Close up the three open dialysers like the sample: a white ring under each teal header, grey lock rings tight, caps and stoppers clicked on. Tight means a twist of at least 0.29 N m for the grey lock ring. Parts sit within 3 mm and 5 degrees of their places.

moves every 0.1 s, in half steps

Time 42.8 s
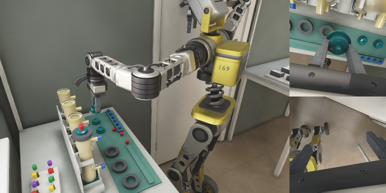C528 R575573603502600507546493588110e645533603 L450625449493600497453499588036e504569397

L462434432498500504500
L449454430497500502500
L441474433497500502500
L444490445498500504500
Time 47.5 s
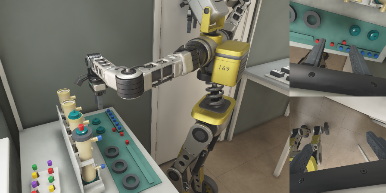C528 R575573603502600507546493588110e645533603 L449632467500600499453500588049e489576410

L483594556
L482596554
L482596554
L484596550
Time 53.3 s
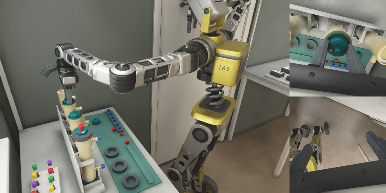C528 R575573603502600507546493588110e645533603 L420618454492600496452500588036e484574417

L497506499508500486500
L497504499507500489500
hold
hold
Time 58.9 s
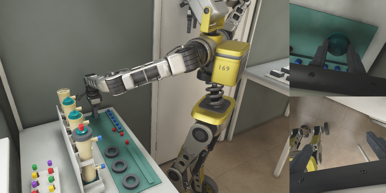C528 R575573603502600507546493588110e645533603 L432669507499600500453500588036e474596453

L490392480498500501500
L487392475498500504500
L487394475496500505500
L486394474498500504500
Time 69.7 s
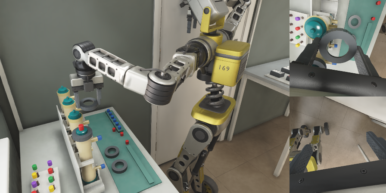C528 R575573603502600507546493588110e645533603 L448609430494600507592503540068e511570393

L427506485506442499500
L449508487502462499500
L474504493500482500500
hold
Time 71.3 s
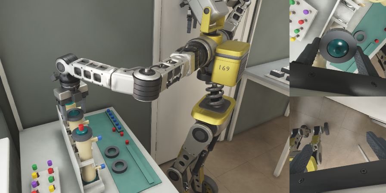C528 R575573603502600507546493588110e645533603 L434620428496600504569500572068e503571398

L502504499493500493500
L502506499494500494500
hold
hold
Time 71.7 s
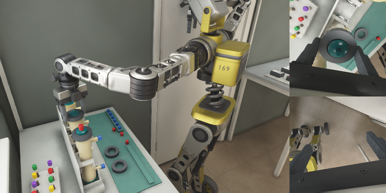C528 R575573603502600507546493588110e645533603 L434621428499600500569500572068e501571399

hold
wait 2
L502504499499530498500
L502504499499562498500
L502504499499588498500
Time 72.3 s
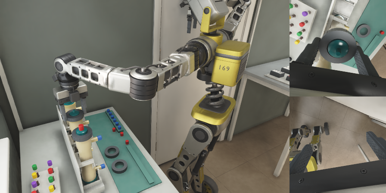C528 R575573603502600507546493588110e645533603 L434621428499600500583500556068e501571399

L502504499499606498500
L502504499497616499500
L502504499498620501500
L499506498500620500500
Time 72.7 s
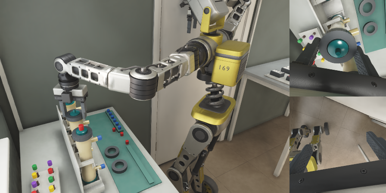C528 R575573603502600507546493588110e645533603 L434621428499600500598501479068e501571399

L499506498500618500500
L500506500498618501500
L500506500498618501500
L500506500500620500500
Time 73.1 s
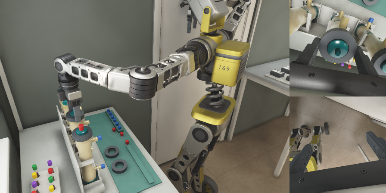C528 R575573603502600507546493588110e645533603 L434621428500600500557500418068e500571400

L500506500500620500500
L500506500500618500500
L500506500500618500500
L500506500500618500500
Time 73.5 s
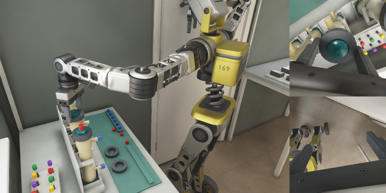C528 R575573603502600507546493588110e645533603 L434621428500600499475499403068e500571400

L502506499502620499500
L502506499502620499500
L502504499502618499500
L503504501502618499500
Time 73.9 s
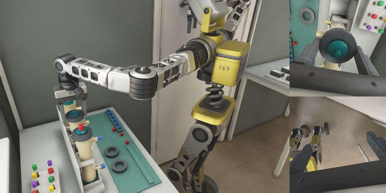C528 R575573603502600507546493588110e645533603 L434621428499600499406499465068e500571400

L503504501502620499500
L503504501502620499500
L502504499501618497500
L502504499499618498500
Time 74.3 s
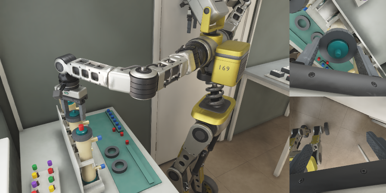C528 R575573603502600507546493588110e645533603 L434621428499600500413499548068e501570399

L502504499499618498500e497504499
L502504499499620498500
L502504499499616498500
L502504499499600498500
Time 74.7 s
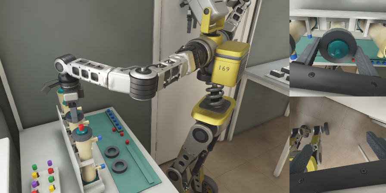C528 R575573603502600507546493589110e645533602 L434621428499600500479500598068e501571399

L502504499499578498500
L502504499499544498500
L502504499499516498512
hold
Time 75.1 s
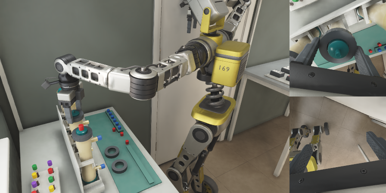C528 R575573603502600507546493588110e645533602 L434622428500600500515500599080e501571399

hold
hold
L500500500500496500500
L500500500500472500500
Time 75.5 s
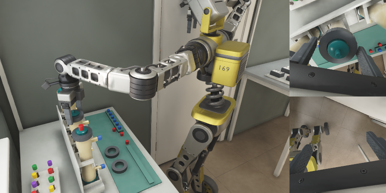C528 R575573603502600507546493588110e645533602 L434622428500600500512500599080e501571399

L498500501500442500500
L498500501500414500500
L500500500501394502500
L502500499501386502500
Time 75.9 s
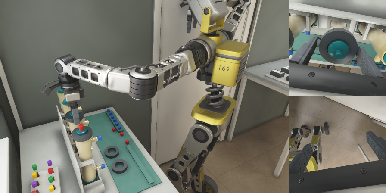C528 R575573603502600507546493588110e645533602 L434622428500600500458500591080e501571400

L500500500502384499500
L500500500502384499500
L500500500500382500500
L499500498500382500500
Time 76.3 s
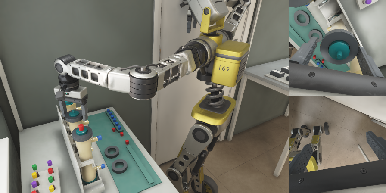C528 R575573603502600507546493588110e645533602 L434622428500600500404500528080e501570399

L500500500500384500500
L500500500500384500500
L500500500500384500500
L500500500500382500500
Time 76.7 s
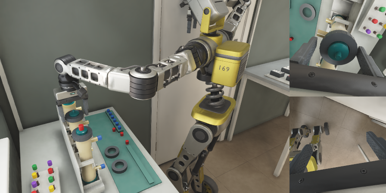C528 R575573603502600507546493588110e645533602 L434622428500600500422500437080e501570400

L500500500500382500500e499500498
L500500500500384500500
L500500500500384500500e499502498
L500500500500384500500
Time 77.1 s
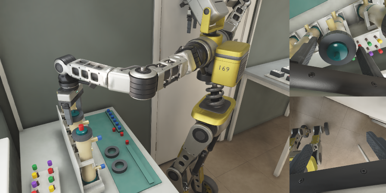C528 R575573603502600507546493588110e645533602 L434622428500600500497500400080e501570400

L500500500500384500500
L500500500500382500500
L500500500500382500500
L500500500500384500500
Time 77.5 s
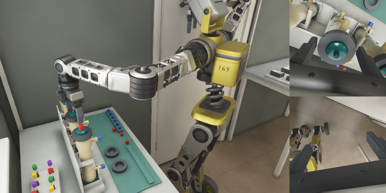C528 R575573603502600507546493588110e645533602 L434622428500600500566500425080e501570400

L500500500500384500500
L500500500500382500500
L500500500500382500500
L500500500500384500500e499500498
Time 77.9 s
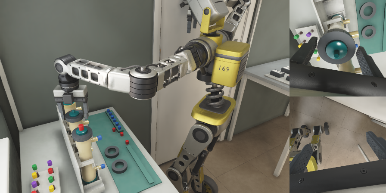C528 R575573603502600507546493588110e645533602 L434622428500600500599500512080e501570400

L500500500500388500500
L500500500500402500500e499500498
L500500500500424500500
L500500500500456500500
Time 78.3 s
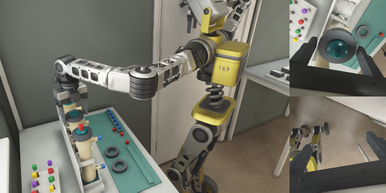C528 R575573603502600507546493588110e645533602 L434622427500600500572500569080e501570400

L500500500500484500475e499500498
Le499502498
hold
hold
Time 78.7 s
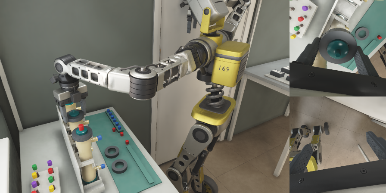C528 R575573603502600507546493588110e645533602 L434622427500600500570500571067e501571400

hold
hold
L500500500500530500500
L500500500500560500500
L500500500500588500500
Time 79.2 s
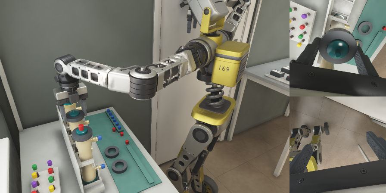C528 R575573603502600507546493588110e645533602 L434622427500600500588500548067e501571400

L500500500500606500500
L501500502500616500500
L501500502500618500500
L500502500502616499500
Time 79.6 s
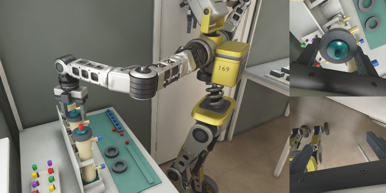C528 R575573603502600507546493588110e645533602 L434622427499600499594500467067e501570399

L500502500502616499500
L501502502500618500500
L501502502500618500500
L500502500500616500500
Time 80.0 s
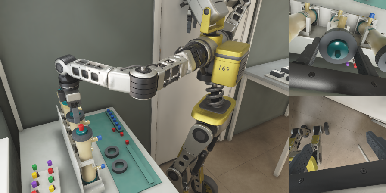C528 R575573603502600507546493588110e645533602 L434622428499600500546500411067e501570399

L500502500499616498500
L502502499499618498500
L502502499500618500500
L502502499500618500500
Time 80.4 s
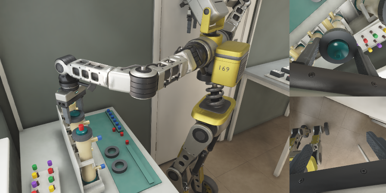C528 R575573603502600507546493588110e645533602 L434622428499600500454500411067e501570399

L500502500499618498500
L500502500499616498500
L500502500499616498500
L502502499499618498500
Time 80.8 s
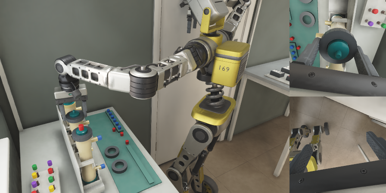C528 R575573603502600507546493588110e645533602 L434622428499600500403499477067e501570399

L502502499499618498500
L501500497499616498500
L501500497499616498500
L502500499500618500500
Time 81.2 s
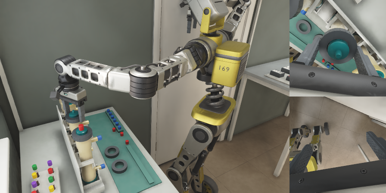C528 R575573603502600507546493588110e645533602 L434622428500600500413499549067e501570399

L500500500498618501500
L500500500497618499500
L500500500497614499500
L500500500500598500500
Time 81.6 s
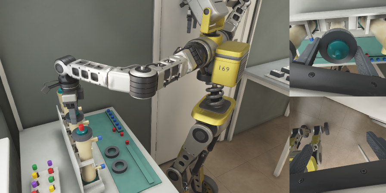C528 R575573603502600507546493588110e645533602 L434622428500600500489500599067e501570399

L500500500500576500500
L500500500500544500500
L500500500500516500513
hold
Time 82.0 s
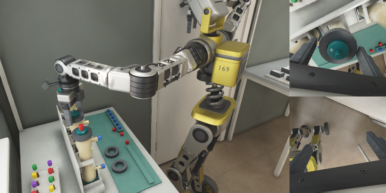C528 R575573603502600507546493588110e645533602 L434622428500600500516500599080e501570399

hold
hold
L500500500500494500500
L500500500500472500500
L500500500500444500500
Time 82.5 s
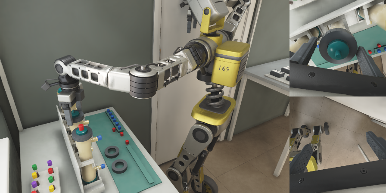C528 R575573603502600507546493588110e645533602 L434622427500600500512500599080e501570399

L500500500500414500500
L500500500500396500500
L500500500500388500500
L500500500500384500500e499506498
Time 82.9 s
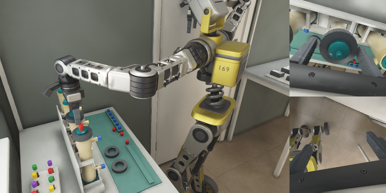C528 R575573603502600507546493588110e645533602 L434622427500600500441500581080e501570399

L500500500500384500500
L500500500502388499500
L500500500500404500500
L500500500500426500500
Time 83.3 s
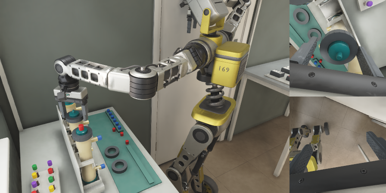C528 R575573603502600507546493588110e645533602 L434622427500600500401500515080e501570400

L500500500500458500500
L500500500500484500475
hold
hold
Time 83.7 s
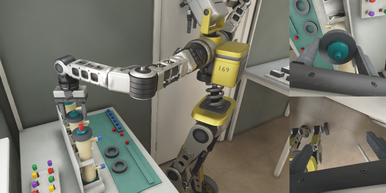C528 R575573603502600507546493588110e645533602 L434622428500600500400500495068e501570400

hold
L500500500500506500500
L500500500500528500500
L500500500500558500500
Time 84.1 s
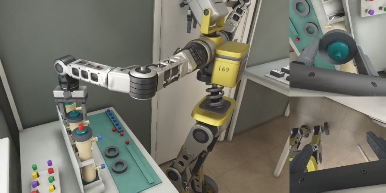C528 R575573603502600507546493588110e645533602 L434622428500600500400500504068e501570400

L500500500500586500500
L500502500500606500500
L500502500500614500500
L500502500500612500500
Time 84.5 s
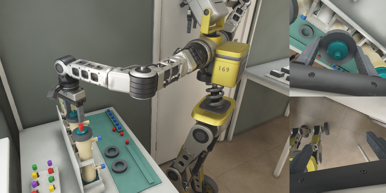C528 R575573603502600507546493588110e645533602 L434622428500600500427500569068e501570400

L500502500500592500500
L500500500500570500500
L500500500502552499500
L500500500502542499500
